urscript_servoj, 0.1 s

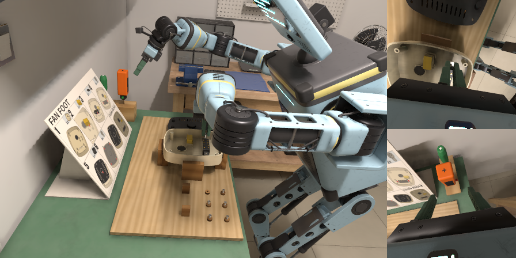R joints 121 49 -75 85 -110 82 39, 674 -345 1037, 53 -4 -85, -8 -100 0, 76. L joints 121 10 -90 105 -88 85 1, 406 -46 915, 0 -9 -100, -100 7 0, 8. Torso joints 379. Base. Camera 572 849 1450, -11 -86 -50, -99 8 9
servoj([2.1104, 0.8565, -1.3042, 1.4798, -1.9278, 1.4308, 0.6835]) # right
rq_move(78) # right
servoj([2.1138, 0.1797, -1.5679, 1.8309, -1.5374, 1.4799, 0.0140]) # left
rq_move(236) # left
set_torso([0.379])
set_base([0.000, 0.000, 0.0000])

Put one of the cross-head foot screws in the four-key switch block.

servoj([2.1141, 0.8563, -1.3029, 1.4802, -1.9263, 1.4353, 0.6829]) # right
servoj([2.1174, 0.1804, -1.5644, 1.8328, -1.5338, 1.4850, 0.0152]) # left
rq_move(255) # left
set_torso([0.377])
set_base([0.000, 0.000, -0.0001])
